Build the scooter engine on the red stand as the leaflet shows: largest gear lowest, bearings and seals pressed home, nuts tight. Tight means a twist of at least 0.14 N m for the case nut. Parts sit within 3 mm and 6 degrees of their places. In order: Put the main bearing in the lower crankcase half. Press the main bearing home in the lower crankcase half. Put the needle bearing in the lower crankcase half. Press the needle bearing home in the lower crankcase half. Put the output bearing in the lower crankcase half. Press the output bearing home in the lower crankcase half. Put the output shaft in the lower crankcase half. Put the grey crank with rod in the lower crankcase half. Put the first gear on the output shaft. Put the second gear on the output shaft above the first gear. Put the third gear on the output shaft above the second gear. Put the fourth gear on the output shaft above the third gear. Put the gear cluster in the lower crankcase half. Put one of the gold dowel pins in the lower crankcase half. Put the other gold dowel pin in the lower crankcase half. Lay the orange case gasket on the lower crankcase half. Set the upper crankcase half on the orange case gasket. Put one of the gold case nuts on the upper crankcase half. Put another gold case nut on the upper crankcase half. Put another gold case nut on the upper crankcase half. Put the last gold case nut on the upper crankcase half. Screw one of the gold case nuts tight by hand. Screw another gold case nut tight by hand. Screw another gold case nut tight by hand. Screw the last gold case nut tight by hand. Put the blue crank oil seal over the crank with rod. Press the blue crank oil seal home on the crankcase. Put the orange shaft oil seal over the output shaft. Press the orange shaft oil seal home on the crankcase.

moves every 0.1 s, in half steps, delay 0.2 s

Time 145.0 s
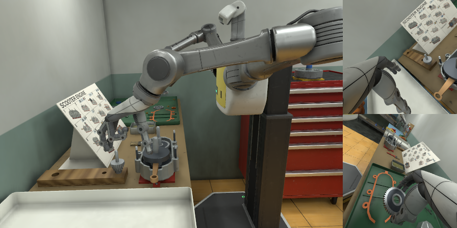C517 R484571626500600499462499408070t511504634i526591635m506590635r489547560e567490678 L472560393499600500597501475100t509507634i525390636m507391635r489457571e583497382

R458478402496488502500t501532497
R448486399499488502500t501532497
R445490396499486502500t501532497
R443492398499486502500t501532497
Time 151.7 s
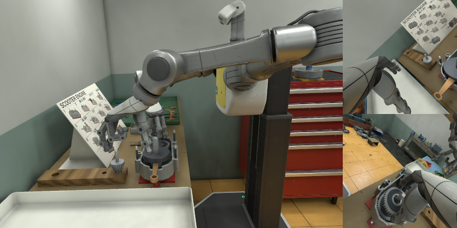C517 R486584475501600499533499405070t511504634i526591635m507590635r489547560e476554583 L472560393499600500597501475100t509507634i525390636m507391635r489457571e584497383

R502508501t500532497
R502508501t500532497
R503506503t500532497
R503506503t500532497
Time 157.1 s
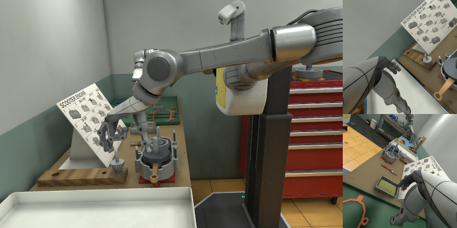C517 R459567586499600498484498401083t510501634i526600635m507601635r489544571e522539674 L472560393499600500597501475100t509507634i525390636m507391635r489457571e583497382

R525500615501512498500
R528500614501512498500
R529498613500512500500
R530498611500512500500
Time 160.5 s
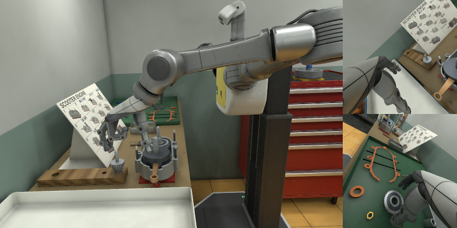C517 R477602660499600498449498414083t510501634i526600635m507601635r489544571e566516686 L472560394499600500597501475100t509507634i525390636m507391635r489457571e583497382

R501512498
R501506498
hold
hold
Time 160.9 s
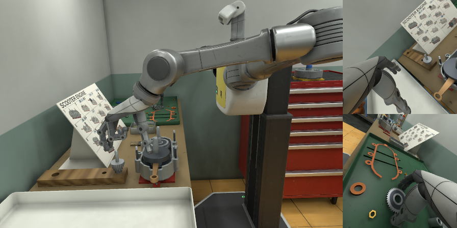C517 R477606660499600498449498414083t510501634i526600635m507601635r489544571e567521686 L472560394499600500597501475100t509507634i525390636m507391635r489457571e583497382

hold
R502502501t500501500
R502504501
R503508500
Rt500503500i499498500m500498500
Rt501507500i499495500m500495500
R502508501
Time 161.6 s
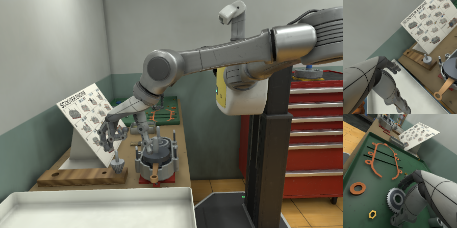C517 R477606659499600499449499414084t510500633i526600635m507601635r489544571e566521686 L472560393499600500597501475100t509507634i525390636m507391635r489457571e583497382

Ri500495500m500495501
Rt501507501i500495500m500495501
R504510501t501507501i500495500
Ri500495500m500495500
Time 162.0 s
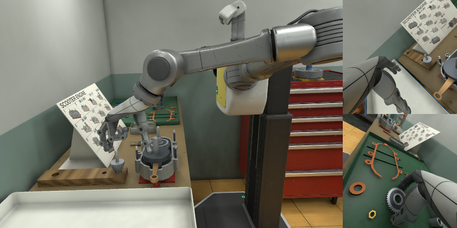C517 R476606659499600499449499414077t511503633i525594635m507598635r489544571e566522686 L472560393499600500597501475100t509507634i525390636m507391635r489457571e583497382

Ri500495500m500495500
R504510501i501500500m500495500
Rt501506500i500501500m500495500
R504508501m500495500
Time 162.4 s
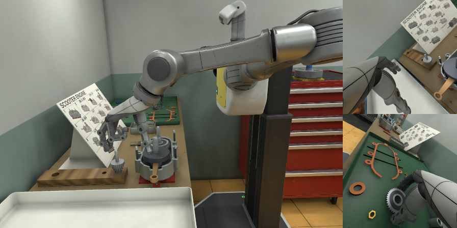C517 R476606659499600499449499414072t511503634i525590635m507594635r489544571e566521686 L472560393499600500597501475100t509507634i525390636m507391635r489457571e583497382

Rm500495500
Rt501507500m500495500
hold
Rt501508500m500501500
Rm500501500
R503510500i500498500m500498500
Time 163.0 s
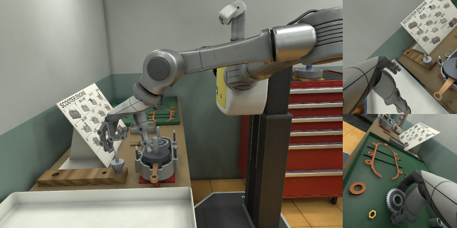C517 R477606660499600499449499414068t511506633i525591635m507590635r489544571e566521686 L472560393499600500597501475100t509507634i525390636m507391635r489457571e583497382

Rt501514501i500493500m500493500r500500497
R503508500t501522499i499489499m500490498
Rt501524498m500490498r500500497
Rt502525498i499492499m500490498r500500497
Rt502525498r500500497
Rt501525498i499491500r500500497
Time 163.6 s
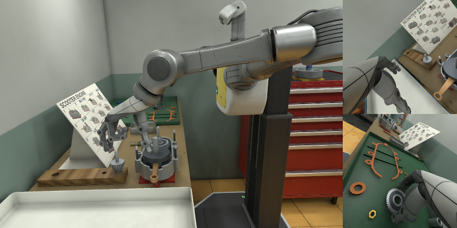C517 R477606660499600499449499414064t512507634i525587635m507587635r489544568e566521686 L472560393499600500597501475100t509507634i525390636m507391635r489457571e583497382

Rt501525498r500501497
Rt501525498r500501497
R502498501500500500500t502529497i499490499m500488498r500501497
R502484494499498502500t502533495i499488498m500486497
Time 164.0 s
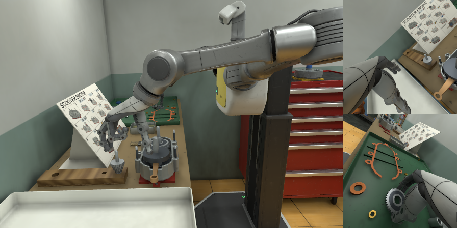C517 R477606660499600499449499414063t512507634i525587635m507587635r489544564e566521686 L472560393499600500597501475100t509507634i525390636m507391635r489457571e583497382

R503468484t502532495i499487498r500501498
R506444466499494502500t502532495i499486498m499484496
R505424449500490500500t502531495r500501499
R505414436500488500500t502531495
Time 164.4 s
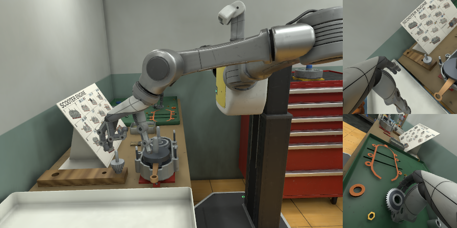C517 R477604658499600498450498414062t512509634i526588635m507588635r489545561e567519686 L472560394499600500597501475100t509507634i525390636m507391635r489457571e583497382

R507410431498488499500t502531495i498485498
R505412427497488500500t501531495
R500416423499488502500t501531495
R497424415500488500500t501531495
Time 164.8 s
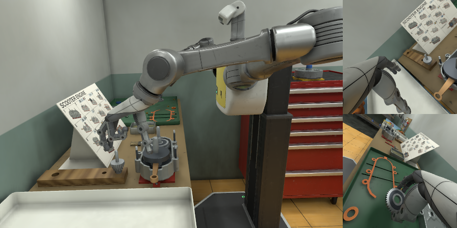C517 R477587646499600499457498410062t512509634i526588635m506588635r489546560e566506684 L472560394499600500597501475100t509507634i525390636m507391635r489457571e583497382

R489434409498488499500t501531495
R482452402497486500500t501531495
R476466397497484500500t501531495
R471478393499484502500t501531495
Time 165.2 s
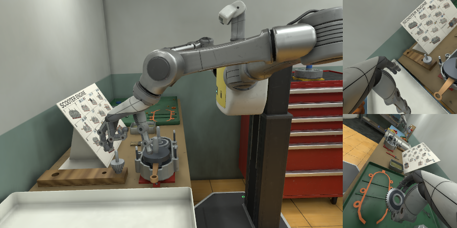C517 R476570626499600499466499406062t512509634i526588635m506588635r489546560e560515685 L472560393499600500597501475100t509507634i525390636m507391635r489457571e583497382

R470486392499484502500t501531495m501485497
R468492390499484502500t501531495
R467494392499486502500t501531495
R468496393499488502500t501531495
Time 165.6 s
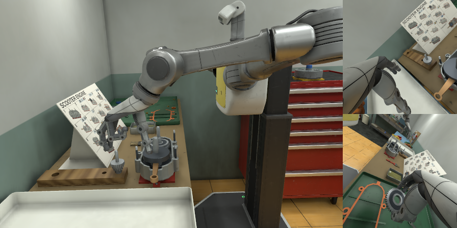C517 R469567603500600498477498403062t512509634i526588635m506588635r489546560e537533681 L472560394499600500597501475100t509507634i525390636m507391635r489457571e583497382

R471496393497488500500t501531495
R475496391497486500500t501531495
R482496389499486502500t501531495
R490496390499486502500t501531495
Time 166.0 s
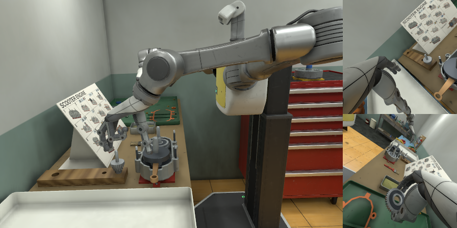C517 R462566580500600498487498401062t512509634i526588635m507588635r489546560e514542668 L472560393499600500597501475100t509507634i525390636m507391635r489457571e583497382

R495496390497486503500t500531495
R504496389497486503500t500531495
R511496390499486502500t500531495
R515496391497486500500t500531495
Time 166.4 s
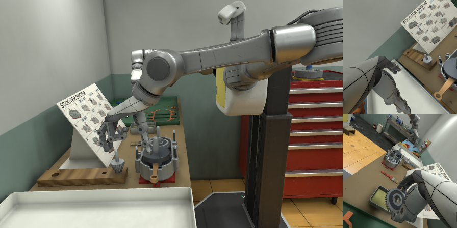C517 R460566556500600498497498400062t512509634i526588635m507588635r489546560e497546652 L472560393499600500597501475100t509507634i525390636m507391635r489457571e584497383

R521496394497488500500t500531495
R529496393497486500500t500531495
R535496395497486500500t500531495
R541496398497488500500t500531495
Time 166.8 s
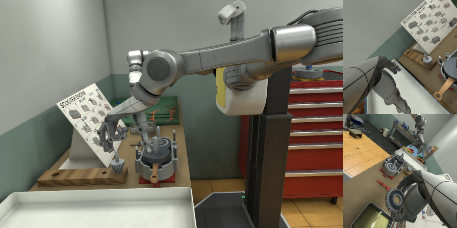C517 R463566533500600499507499400062t512509634i526588635m507588635r489546560e484547633 L472560393499600500597501475100t509507634i525390636m507391635r489457571e584497383

R545496399497488500500t500531495
R548496399496486502500t500531495
R550496400497486500500t500531495
R548496402497488500500t500531495
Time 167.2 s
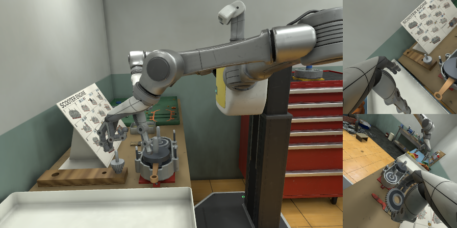C517 R470566513500600498516498401062t512509634i526588635m507588635r489546560e478546619 L472560393499600500597501475100t509507634i525390636m507391635r489457571e584497383

R546496405497488500500t500531495
R541498416497488500500t500531495
R536498431497488500500t500531495
R527502444497490500500t500531495
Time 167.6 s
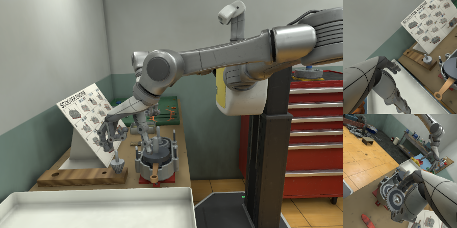C517 R481566490500600498526498404062t512509634i526588635m507588635r489546560e473545594 L472560393499600500597501475100t509507634i525390636m507391635r489457571e584497383

R521508452499494502500t500531495
R513514464t500531495
R507514477t500531495
R504508490498498499500t500531495
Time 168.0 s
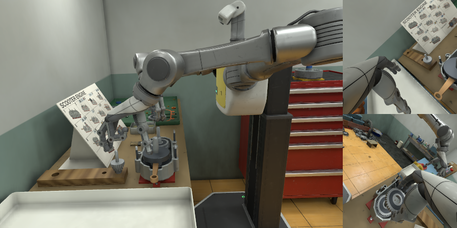C517 R486567477500600498533498405062t512509634i526588635m507588635r489546560e473545584 L472560393499600500597501475100t509507634i525390636m507391635r489457571e584497383

Rt500531495
Rt500531495
Rt500531495
Rt500531495
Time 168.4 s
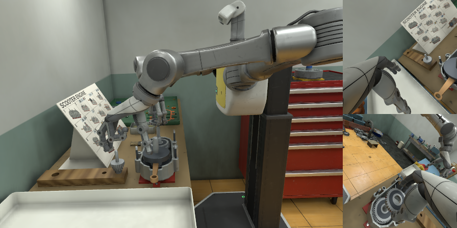C517 R487569475501600498533498406062t512509634i526588635m507588635r489546560e474546582 L472560393499600500597501475100t509507634i525390636m507391635r489457571e584497383

Rt500531495
Rt500531495
Rt500531495
Rt500531495
Rt500531495
Rt500531495
Rt500531495i497485498
R502496504t500531495
Rt500531495
Rt500531495
Rt500531495
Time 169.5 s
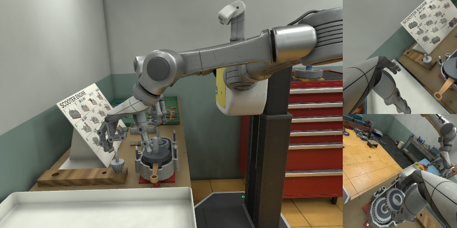C517 R486569475501600497533497406062t512509634i525588635m507588635r489546560e474546583 L472560393499600500597501475100t509507634i525390636m507391635r489457571e584497383

Rt500531495
Rt500531495
R500502503t499531495
R500512503502500501500t499531495
R500524503t499531495
R502532501502500501500t499531495
R502534501t499531495
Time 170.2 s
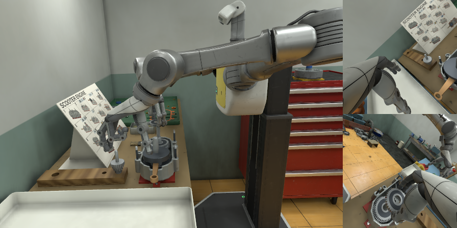C517 R486572475500600498533498406062t512509634i525588635m507588635r489546560e474547583 L472560393499600500597501475100t509507634i525390636m507391635r489457571e584497383

R502534501t499531495
R503528503t499531495
R503524503t499531495
R503518503t499531495
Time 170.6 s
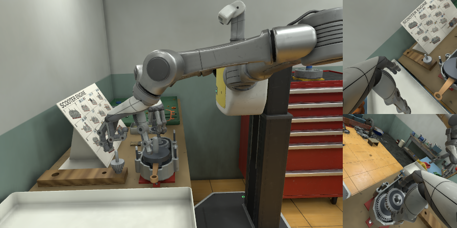C517 R486579475500600499533499406062t512509634i525588635m507588635r489546560e475551583 L472560393499600500597501475100t509507634i525390636m507391635r489457571e584497383

R502512501t499531495
R502506501t499531495
Rt499531495
Rt499531495
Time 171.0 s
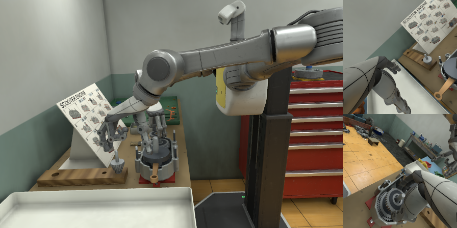C517 R486583475500600499533499406062t512509634i525588635m507588635r489546560e476554584 L472560393499600500597501475100t509507634i525390636m507391635r489457571e584497383

Rt498531495
Rt498531495
R503498503t498531495
R503504503t498531495
R503506503t498531495
R502508501t498531495
R502508501t498531495
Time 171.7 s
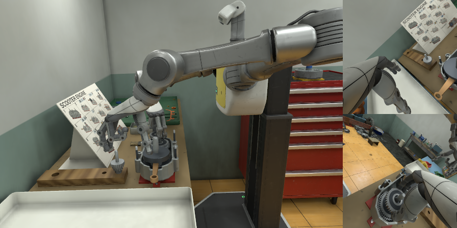C517 R486584475500600499533499406062t512509634i525588635m507588635r489546560e476555584 L472560393499600500597501475100t509507634i525390636m507391635r489457571e584497383

R502508501t498531495
R503506503t498531495
R503506503t498531495m501485497
R503506503t498531495
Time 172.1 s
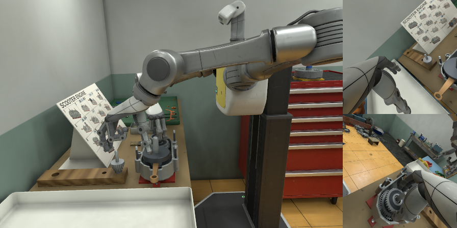C517 R486587475500600499533499406062t512509634i525588635m507588635r489546560e476556584 L472560393499600500597501475100t509507634i525390636m507391635r489457571e584497383

R502508501t498531495
R502508501t498531495
R503508503t498531495
R503508503t498531495
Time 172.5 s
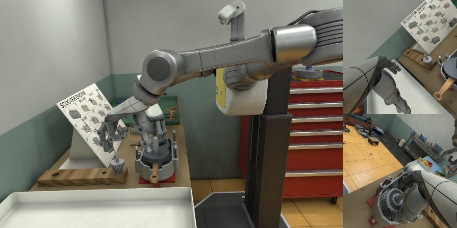C517 R486589475500600499533499406062t512509634i525588635m508588635r489546560e477558584 L472560393499600500597501475100t509507634i525390636m507391635r489457571e584497383

R503508503t498531495
Rt498531495i499485498
R502502501t498531495
R502502501t498531495
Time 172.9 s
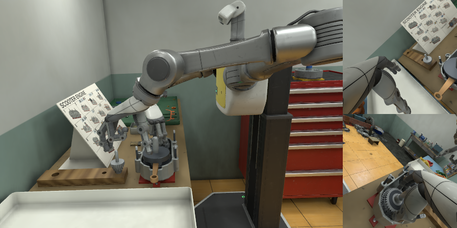C517 R486591475500600498533499406062t512509634i525588635m508588635r489546560e477559585 L472560393499600500597501475100t509507634i525390636m507391635r489457571e584497383

R503496503t498531495
Rt498531495
Rt498531495
Rt498531495
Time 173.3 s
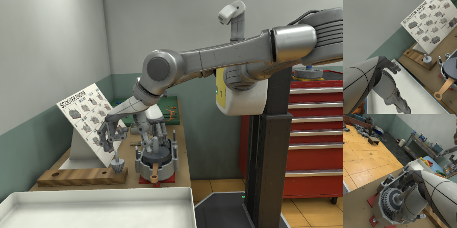C517 R486590475500600499533499406062t512509634i526588635m508588635r489546560e477558584 L472560393499600500597501475100t509507634i525390636m507391635r489457571e583497383

Rt498531495
Rt498531495
R502500501t498522497i498490499m499489498
Rt499506500i499497500m500497500
R503498503t500499500i500501500m500501500
hold
Ri500501500m500501500
Rt500499500
Rt499496500i500503500m501503500
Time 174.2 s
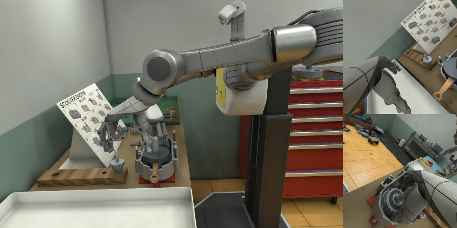C517 R486590475500600499533499406066t512508634i526590635m508590635r489546560e477558584 L472560393499600500597501475100t509507634i525390636m507391635r489457571e584497383

Rt499493500i500508500m500508500r500499504
Ri500507500r500497507
Ri499503500m499503500r500497507
R500494503t499493500r500499506
R502476504t499493499r500500504
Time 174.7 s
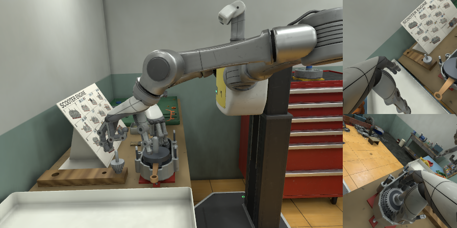C517 R486590475500600499533499406073t512507634i526597635m508597636r489545564e477558584 L472560393499600500597501475100t509507634i525390636m507391635r489457571e584497383

R502452504500504500500t499493499
R500430503500514500500t500498500
R502412501500524500500t500503500r500500501
R502398504500528500500t501504500
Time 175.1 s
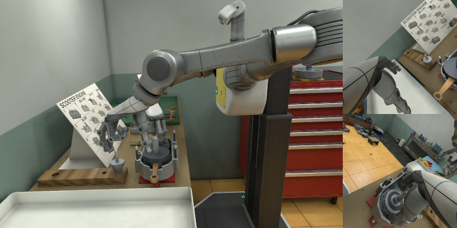C517 R486584475500600499531499405080t510501633i525597635m507597636r489543570e476554584 L472560393499600500597501475100t509507634i525390636m507391635r489457571e583497383

R496390510500530500500
R484396531500530500500
R469412550500530500500
R462442562500532500500
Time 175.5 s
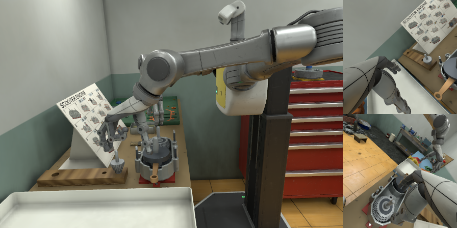C517 R486566476500600499514499401076t511505634i525597635m507597636r489543571e473544584 L472560393499600500597501475100t509507634i525390636m507391635r489457571e584497383

R462468565500534500500
R462484565501536498500
R459490568501538498500
R452496580502538501500
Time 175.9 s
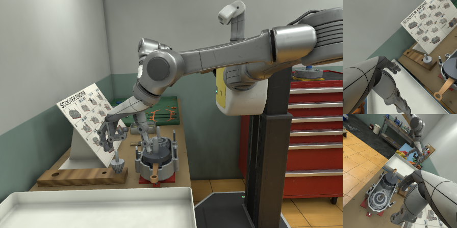C517 R477552489499600499487499401076t511505633i525597635m507597636r489543571e472537597 L472560393499600500597501475100t509507634i525390636m507391635r489457571e584497383

R444498592502536501500
R439500598500534500500
R439500598500532500500
R439498598503534500500
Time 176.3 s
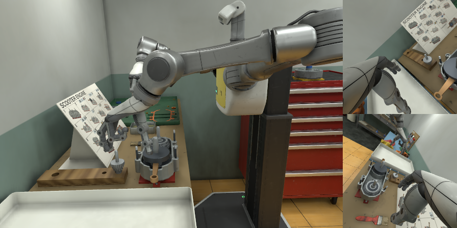C517 R466552506499600499461499408076t511505633i525597635m507597636r489543571e475537614 L472560393499600500597501475100t509507634i525390636m507391635r489457571e584497383

R440498599503534500500
R442498600500534500500
R442498600500534500500
R445498600502534501500
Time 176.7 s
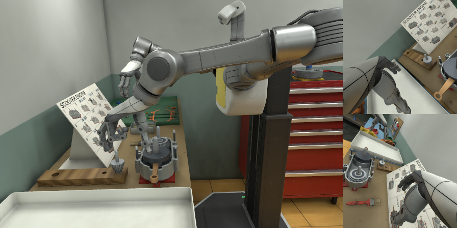C517 R453552527500600499440499420076t511505633i525597635m507597636r489543571e481538630 L472560393499600500597501475100t509507634i525390636m507391635r489457571e584497383

R445498600503534500500
R446500602503536500500
R448498603502536501500
R451498605502534501500
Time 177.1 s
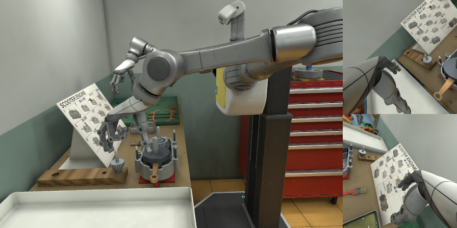C517 R442552545500600499424500435076t511505633i525597635m507597636r489543571e486537640 L472560393499600500597501475100t509507634i525390636m507391635r489457571e584497383

R453498605500534500500
R453498605500534500500
R453498605502534501500
R458498606502534501500
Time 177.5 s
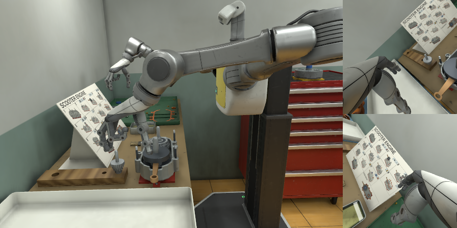C517 R430552570500600499408500460076t511505633i525597635m507597636r489543571e495536652 L472560393499600500597501475100t509507634i525390636m507391635r489457571e584497383

R463498598502530501500
R479498561502518501500
R494500522
hold
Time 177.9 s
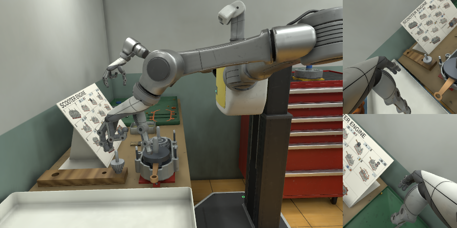C517 R421551590500600500402500481076t511505633i525597635m507597636r489543571e500535658 L472560393499600500597501475100t509507634i525390636m507391635r489457571e584497383

hold
hold
R499498510500502500500
R485498545500512500500
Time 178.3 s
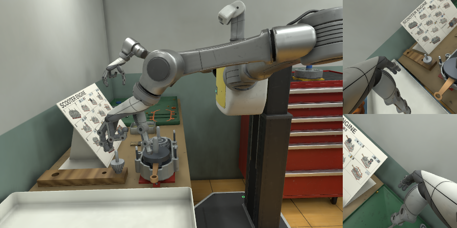C517 R421551591500600500402500482076t511505633i525597635m507597636r489543571e500535658 L472560393499600500597501475100t509507634i525390636m507391635r489457571e584497383

R470498586499526502500
R465500607500532503500
R465498613502532501500
R467498611502532501500
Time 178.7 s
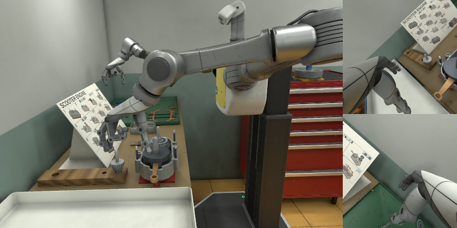C517 R416551603500600500400500494076t511505633i525597635m507597636r489543571e504535661 L472560393499600500597501475100t509507634i525390636m507391635r489457571e584497383

R467498611502534501500
R467500611502534501500
R467498611502534501500
R468498613502532501500e502488501
